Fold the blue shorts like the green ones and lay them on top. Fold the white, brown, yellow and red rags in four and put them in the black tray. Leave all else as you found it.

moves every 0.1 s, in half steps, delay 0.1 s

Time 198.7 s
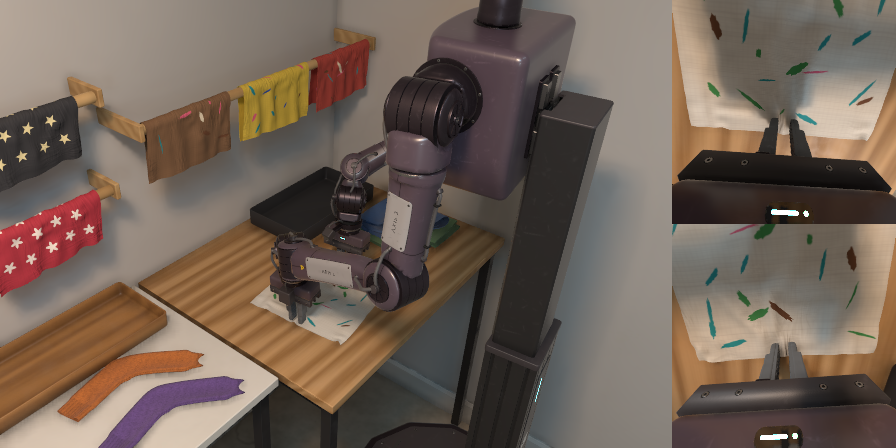C532 R512750585495600492415500552012e578647615 L483750539504600507585500447016e529665468

hold
hold
hold
R502504501502500500494 L503504497500500498494
R502504501502500500494 L503504497500500498494
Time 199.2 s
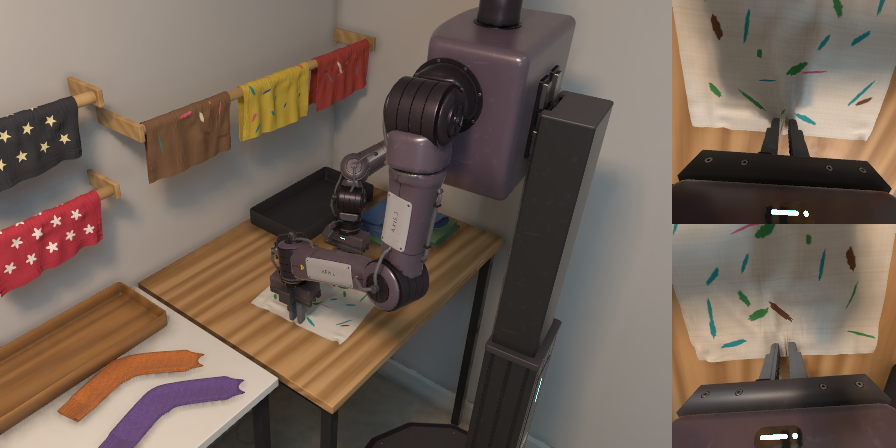C532 R512750585495600492415500552012e578647615 L483750539504600507585500447012e529665468

R502504500500500500494 L503504497500500500495
hold
R504504501500502500495
hold
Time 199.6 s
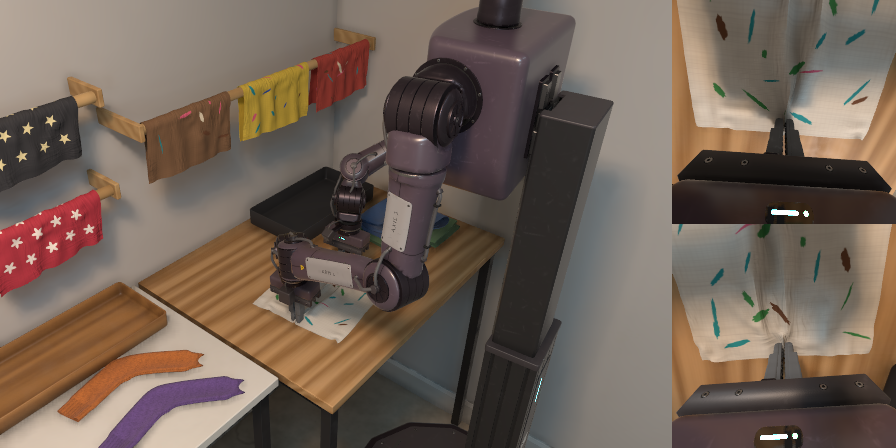C532 R512750585495600493415500552003e578647615 L483750539504600507585500447003e529665468

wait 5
R504506501
hold
hold
R504496501 L503494497
R504484501502500501500 L503482497500500502500
